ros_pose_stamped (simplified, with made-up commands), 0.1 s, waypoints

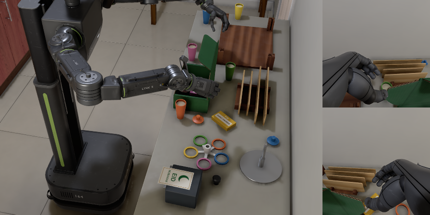R 643 -227 229, 15 69 -71, 98 -21 0, 32, tips 12 17 104, 18 61 105, 4 62 105, -10 62 102, -23 63 91. L 656 178 230, 10 -70 -71, -99 -14 0, 32, tips 13 -17 104, 17 -62 105, 3 -62 105, -10 -61 102, -23 -64 91. Base. Camera 664 -1465 1257, -12 72 -68, 99 16 0
right_pose: {position: {x: 0.6432, y: -0.2275, z: 0.2292}, orientation: {x: -0.717, y: -0.582, z: -0.298, w: 0.241}}
right_gripper: {position: 0.0323}
right_thumb: {thumb_x: 0.0125, thumb_y: 0.0168, thumb_z: 0.1042}
right_index: {index_x: 0.0177, index_y: 0.0613, index_z: 0.1049}
right_middle: {middle_x: 0.0036, middle_y: 0.0620, middle_z: 0.1054}
right_ring: {ring_x: -0.0105, ring_y: 0.0622, ring_z: 0.1024}
right_little: {little_x: -0.0226, little_y: 0.0631, little_z: 0.0913}
left_pose: {position: {x: 0.6558, y: 0.1775, z: 0.2295}, orientation: {x: 0.698, y: -0.606, z: 0.287, w: 0.250}}
left_gripper: {position: 0.0317}
left_thumb: {thumb_x: 0.0126, thumb_y: -0.0174, thumb_z: 0.1042}
left_index: {index_x: 0.0174, index_y: -0.0615, index_z: 0.1051}
left_middle: {middle_x: 0.0033, middle_y: -0.0619, middle_z: 0.1050}
left_ring: {ring_x: -0.0103, ring_y: -0.0614, ring_z: 0.1019}
left_little: {little_x: -0.0230, little_y: -0.0638, little_z: 0.0914}
base: {forward: 0.0000, left: 0.0000, turn_left: 0.000}

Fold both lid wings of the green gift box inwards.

right_pose: {position: {x: 0.6419, y: -0.2172, z: 0.2214}, orientation: {x: -0.717, y: -0.582, z: -0.298, w: 0.241}}
right_gripper: {position: 0.0292}
right_thumb: {thumb_x: 0.0125, thumb_y: 0.0178, thumb_z: 0.1042}
right_index: {index_x: 0.0177, index_y: 0.0623, index_z: 0.1049}
right_middle: {middle_x: 0.0036, middle_y: 0.0601, middle_z: 0.1044}
right_ring: {ring_x: -0.0105, ring_y: 0.0605, ring_z: 0.1024}
right_little: {little_x: -0.0227, little_y: 0.0632, little_z: 0.0913}
left_pose: {position: {x: 0.6576, y: 0.1672, z: 0.2219}, orientation: {x: 0.699, y: -0.607, z: 0.286, w: 0.246}}
left_gripper: {position: 0.0287}
left_thumb: {thumb_x: 0.0126, thumb_y: -0.0184, thumb_z: 0.1042}
left_index: {index_x: 0.0184, index_y: -0.0615, index_z: 0.1051}
left_middle: {middle_x: 0.0033, middle_y: -0.0609, middle_z: 0.1050}
left_ring: {ring_x: -0.0103, ring_y: -0.0598, ring_z: 0.1019}
left_little: {little_x: -0.0229, little_y: -0.0622, little_z: 0.0914}
base: {forward: 0.0000, left: -0.0007, turn_left: 0.000}
